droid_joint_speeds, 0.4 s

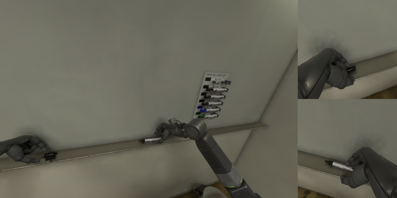R joints 57 40 -17 105 55 -77 43, 620 -220 841, 14 51 -85, 99 -8 11, 17, tips 15 24 124, 15 68 126, 6 44 74, -10 41 66, -21 39 60. L joints 129 65 -120 95 106 -29 33, 631 284 843, 10 -52 -85, -99 -2 -11, 19, tips 15 -22 125, 15 -69 125, 6 -43 74, -10 -40 66, -21 -39 60. Torso joints 121. Base. Head -17 6. Camera 227 -27 1229, 89 -29 -35, -28 -96 8

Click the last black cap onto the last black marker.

[0.04, -0.09, -0.07, -0.09, -0.10, 0.09, -0.03, 0.88, 0.002, 0.000, 0.000, 0.001, -0.003, 0.000, 0.000, 0.000, 0.000, 0.000, 0.000, 0.000, 0.003, -0.001, 0.001, -0.06, -0.08, -0.03, -0.02, -0.13, 0.13, 0.16, 0.91, 0.001, -0.012, -0.004, 0.002, 0.015, -0.003, 0.000, 0.000, -0.003, 0.000, -0.001, -0.002, 0.000, -0.001, -0.003, 0.000, 0.000, 0.000, 0.000, 0.00, 0.00]
